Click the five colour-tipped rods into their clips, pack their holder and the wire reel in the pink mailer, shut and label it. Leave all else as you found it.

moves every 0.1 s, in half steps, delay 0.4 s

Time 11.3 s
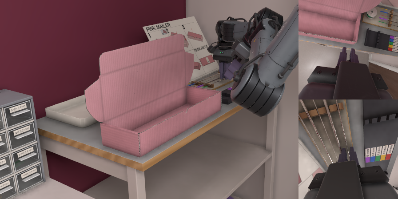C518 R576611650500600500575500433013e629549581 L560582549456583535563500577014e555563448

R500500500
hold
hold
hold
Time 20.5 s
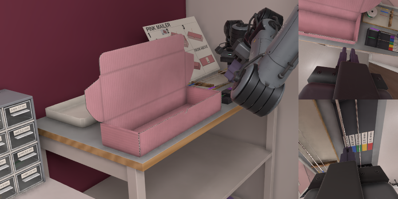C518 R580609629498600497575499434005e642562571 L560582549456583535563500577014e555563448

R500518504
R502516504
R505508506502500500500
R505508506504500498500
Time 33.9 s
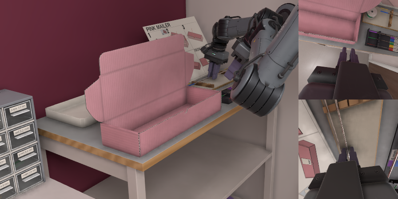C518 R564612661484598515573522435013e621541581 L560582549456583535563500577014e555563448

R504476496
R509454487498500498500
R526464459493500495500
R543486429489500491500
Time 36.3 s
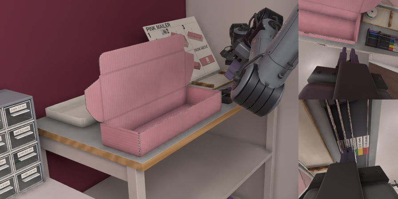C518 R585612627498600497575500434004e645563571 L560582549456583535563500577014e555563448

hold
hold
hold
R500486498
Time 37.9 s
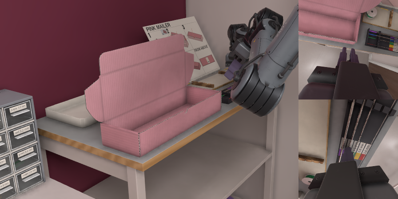C518 R585612628500600500596500473000e646564570 L560582549456583536563500577014e555563448

R500456500500502500513
R486444520503508506500
R472456545505516512500
R458476559508522515500
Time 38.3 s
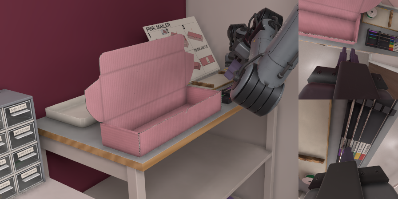C518 R585612628500600500596500473000e646564570 L560582549456583536563500577014e555563448

R453492569510524517500
R451498573512526519500
R451498575512528519500
R451500575512528519500
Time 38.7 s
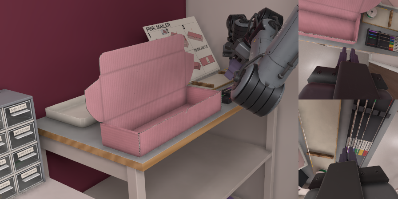C518 R581602634495600503594506465013e645562574 L560582549456583536563500577014e555563448

R453502573512526517500
R460514564510522515500
R467524552509518513500
R481520528507512509500
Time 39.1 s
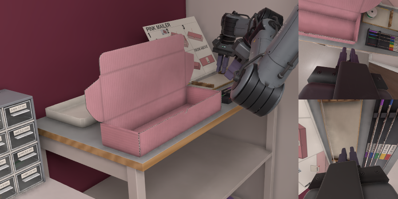C518 R569602652481597514581524446013e626551573 L560582549456583535563500578014e555563448

hold
hold
hold
hold
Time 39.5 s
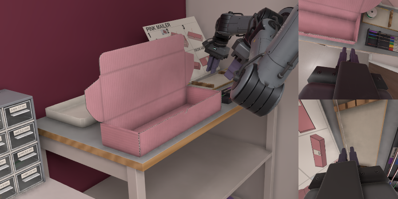C518 R562606663475594522571533438013e620544576 L560582549456583536563500577014e555563448

hold
R500500502
hold
R500498502
hold
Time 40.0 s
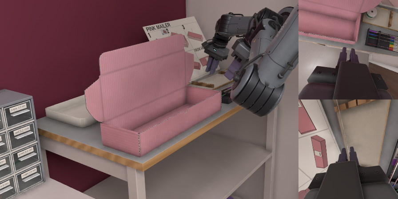C518 R562606663474594523570535438013e619544576 L560582549456583535563500577014e555563448

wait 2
R496512502
R493526507
R491528507
R493526507
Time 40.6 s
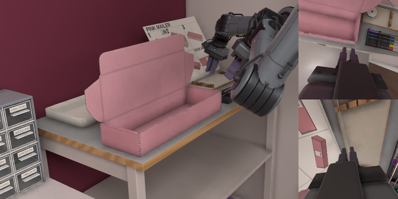C518 R562606663474594523570535438013e619544576 L560582549456583535563500577014e555563448

R494516505
hold
hold
R500500500500500500487
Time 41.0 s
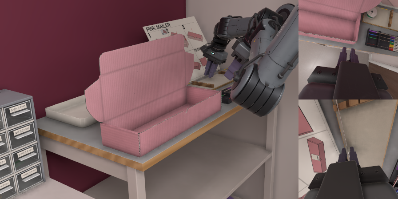C518 R560611665474594523570534438013e619541579 L560582549456583535563500577014e555563448

hold
hold
hold
R502496498
R504472496
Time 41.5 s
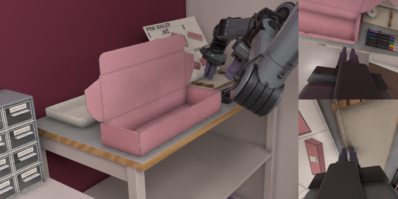C518 R560612665474594523570534438012e619540579 L560582549456583535563500577014e555563448

R511452487498500498500
R532464459493500493500
R553486428487500487500
R561500411484498485500
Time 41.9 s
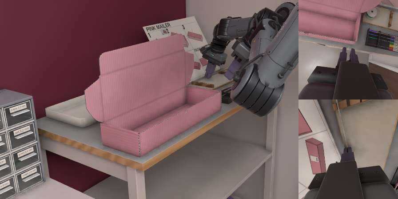C518 R560609665474594523570535437001e619541578 L560582549456583535563500577014e555563448

R563504411484498485500
R564504413484500485500
R564504413482500486500e600546520
R564506413482500486500e611542521
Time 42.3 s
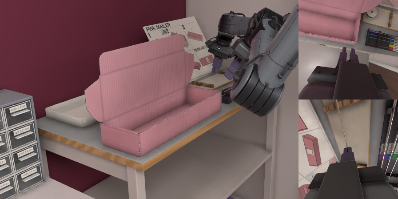C518 R568604654480596517572526436001e622548573 L560582549456583535563500577014e555563448

R564510413482500486500e603534510
R553518426485500487500e574526493
R539526446489500491500e545518485
R519518472
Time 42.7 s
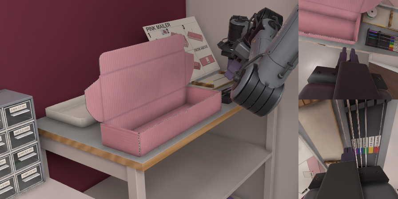C518 R584605632491599505574510434001e646562573 L560582549456583536563500577014e555563448

R507506493
hold
hold
R498510502
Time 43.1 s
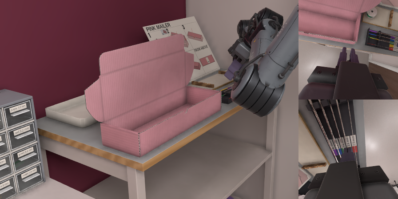C518 R592609620497600498575500433001e656566572 L560582549456583535563500577014e555563448

R496518504
R501516506
R505508506
R504508504502498498500
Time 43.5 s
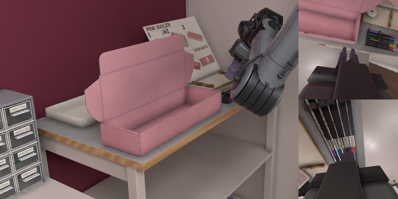C518 R592609620497600497575500433001e657566571 L560582549456583535563500577014e555563448

R500512502504498496500
R500514500504500496500
R500512498504500498511
hold
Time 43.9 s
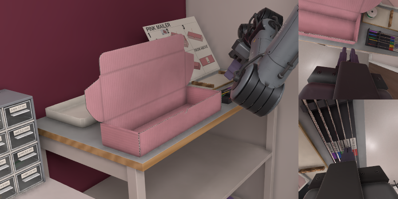C518 R592612621498600497575500434001e655567570 L560582549456583535563500577014e555563448

R500502500
hold
hold
hold
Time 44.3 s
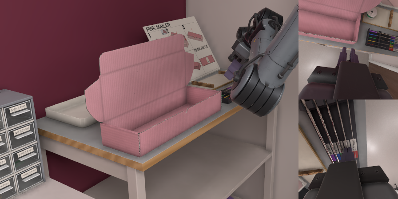C518 R592615621500600500575500434001e655567569 L560582549456583535563500577014e555563448

R500496500
R500486500
R500476500500496500500
R500482500500470500500
R500494500500446500488
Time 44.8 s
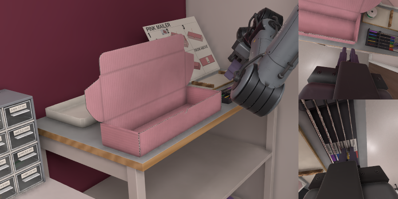C518 R592615621500600500575500434012e655567569 L560582549456583535563500577014e555563448

R500502498498442500500
R498502498498452500500
R498508500500474500500
R500516502
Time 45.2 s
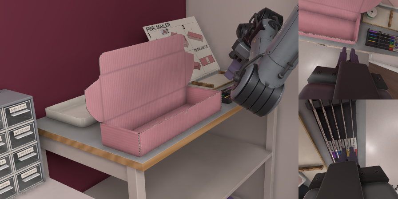C518 R592611622500600500585500447012e657567570 L560582549456583536563500577014e555563448

R502520500
R502522498
hold
R502518498502498500514
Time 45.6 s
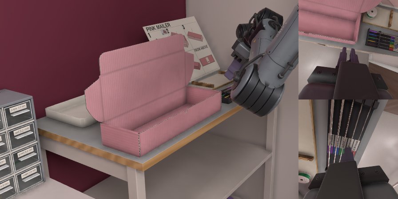C518 R592612621500600500596500473000e656568567 L560582549456583535563500577014e555563448

R502492498506486501500
R502464498510474503500
R502442504512470503500
R507442513514468503500
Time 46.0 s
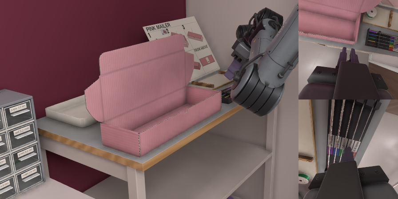C518 R592613622500600499596500473000e656568567 L560582549456583536563500577014e555563448

R517462526515468505500
R526482540513468505500
R531492553513470505500
R532498559513470505500
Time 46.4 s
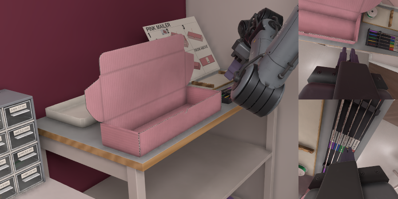C518 R593604622498600507600503492014e662568569 L560582549456583535563500577014e555563448

R534500561512468503500
R534500559514468503500
R536500559515470505500
R536500559513470505500
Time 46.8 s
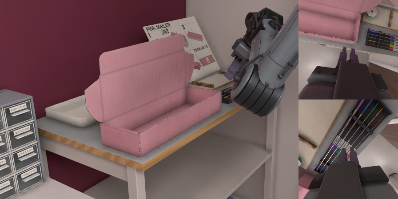C518 R599600632491598516598506517014e664570565 L560582549456583535563500577014e555563448

R534500559514468503500
R534498561514468503500
R534500559512470503500
R532504555515470505500
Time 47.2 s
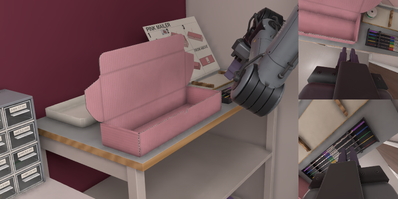C518 R607600645483596522591507541014e658571560 L560582549456583535563500577014e555563448

R526518542515468505500
R517530526512470503500 L499500506
R507522513508484501500 L494504543498502498500
L492506583497502494500
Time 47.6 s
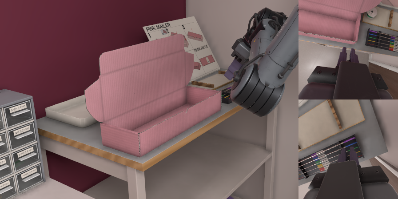C518 R614600658474593527578504562014e649569559 L560582549456583535563500577014e555563448

R500498504502500500500 L492508601497502494500
L490508603495502494500
L488510600495502494500
L490514598497502494500
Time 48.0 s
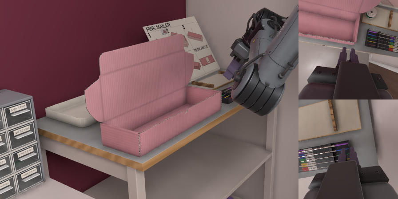C518 R617605663468590528566500575014e643567559 L559582553457583535564501577014e557563452

L488536586495502494500
L487562568495504494500
L486584542495504494500
L486590520497502494500
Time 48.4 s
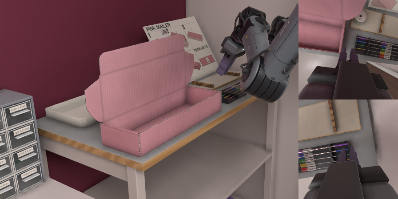C518 R617605663468590529566500575014e643567558 L557585578462587532565500576014e568560476

L492558505
L498518500
R500500500 L500502500500500500500
hold
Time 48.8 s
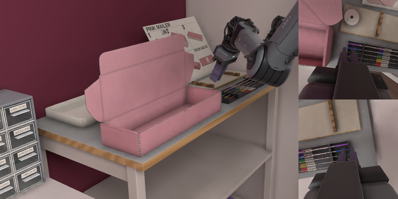C518 R617605664468590529566500575014e643567558 L555597590466589529566500575014e573557484

R500502500 L500502500
R500514500 L498514500
R500526502 L498526502
R502530502 L500530502
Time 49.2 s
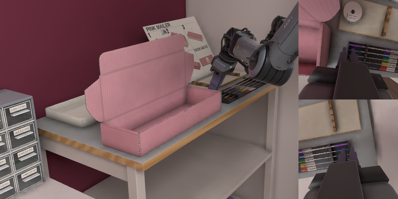C518 R617605663468590529566500575014e643567558 L554605591467590529566500575014e574557484

R502528502 L502530502
R500518502 L502520500
R500506500 L500506500
hold
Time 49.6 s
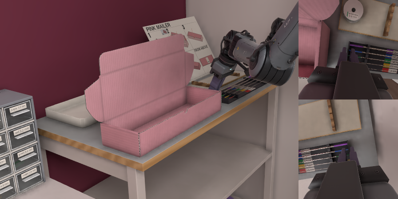C518 R617609664468590529566500575014e643567558 L554608591467590529566500575014e574557485

R500498500500500500486 L500498500500500500486
R500500500
hold
hold
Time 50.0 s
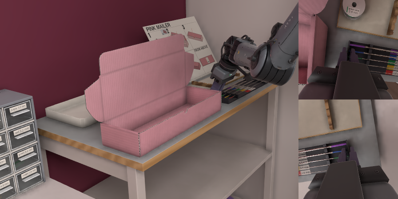C518 R617612664468590529566500575014e642567558 L554612591467590529566500575014e575557485

hold
hold
R500496500 L500498500
R500480500 L500482500
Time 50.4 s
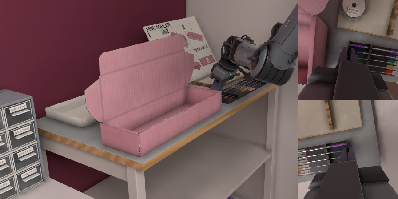C518 R617612664468590529566500575004e642567558 L554612591467590529566500575013e575557485

R502460500 L502460500
R508440495 L508438495
R515424490 L515424488
R519418486 L519418486
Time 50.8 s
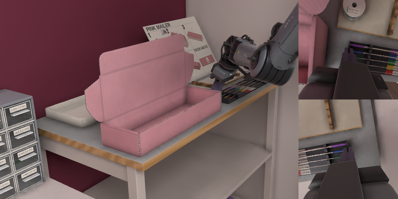C518 R617610663468590529566500575003e643567558 L554610591467590529566500575003e575557485

R517422486 L517424486
R509452493 L509452493
hold
hold
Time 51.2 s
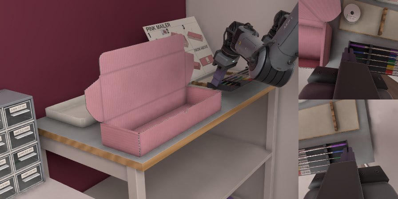C518 R620595661468590529566500575003e645568559 L557595589467590529566500575003e573558483

R500498500
B500501500
B500509503
R500500500 B501523508
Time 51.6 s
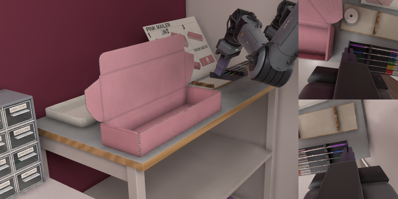C518 R621589660468590529566500575003e646568559 L558589588467590529566500575003e573558483

B502538513
B502548516
B502552517
B503549516
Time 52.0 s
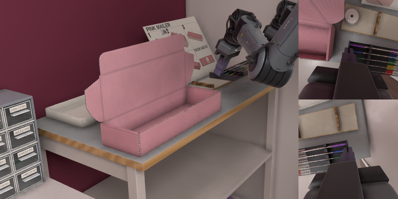C518 R618588658468590529565499576003e643568556 L555589584467590529565499576003e570558479

B502540513
B501526509
B501511504
hold
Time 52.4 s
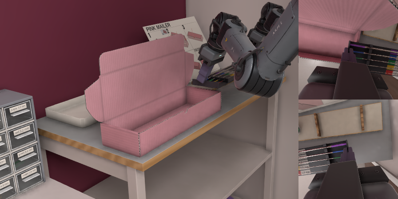C518 R594589637466590527561500579003e625568539 L535589561466590527561500579003e557558458

hold
hold
hold
hold
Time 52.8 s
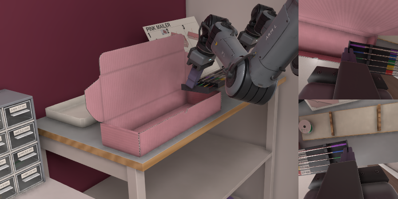C518 R587589631465590526560500580003e620568533 L529589554465590526560500580003e552558451

hold
hold
hold
R473500469 L469500471
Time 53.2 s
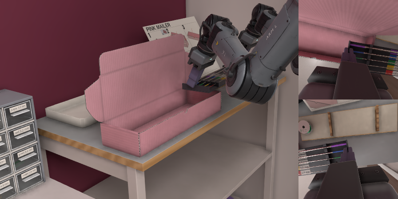C518 R587589632466590526560500580003e620568533 L529589555465590526560500580003e553558452

R444500439500502500500 L440500442500502500500
R430504425 L428502427
R435502428 L431500431
R437498434 L431500437500502500500
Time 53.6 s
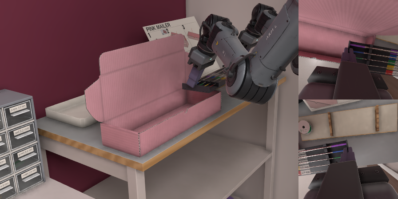C518 R585588630466590526560500580003e620569531 L527589553465590527560500580003e552559450

R435498432500502500500 L431500435
R435500428 L431500433
R435498430 L431500433500500502500
R435500432 L431500435
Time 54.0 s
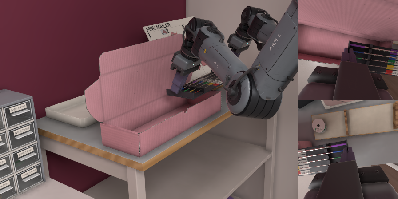C518 R572589615466590527561500579003e625571525 L513589539466590527562499579003e551563440

R435500430500500500500 L429500435500500502500
R435500430500502500500 L429500435
R437498430 L431500435500500502500
R435498430 L431500435500500500500
